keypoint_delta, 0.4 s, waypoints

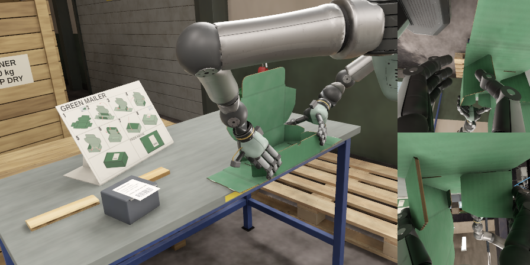R 344 482 1282, -67 46 -58, 65 -1 -76, 126, tips 0 -92 133, 23 82 141, 0 84 140, -23 82 141. L 165 488 1031, 40 86 31, -64 2 77, 39, tips 0 29 145, 23 -27 147, 0 -27 147, -23 -28 147. Base. Camera 541, -3 33 94, 100 8 0

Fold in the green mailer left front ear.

R500502499502500496497501503t500517509i500489505m500494503r500488505 L526491540470519477476518470t500503500i500499500m500499500r500499500 B500500500
